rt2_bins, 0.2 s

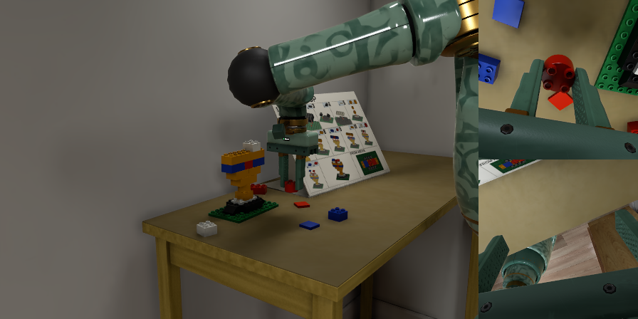R 543 -361 1188, 0 0 -100, 0 -100 0, 110. L 460 212 882, 1 0 -100, 97 25 1, 30. Base. Camera -269 876 1134, 80 -57 -19, -58 -81 -2

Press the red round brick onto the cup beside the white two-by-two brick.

0 128 128 128 128 128 128 0 132 130 151 128 128 128 254 128 128 128
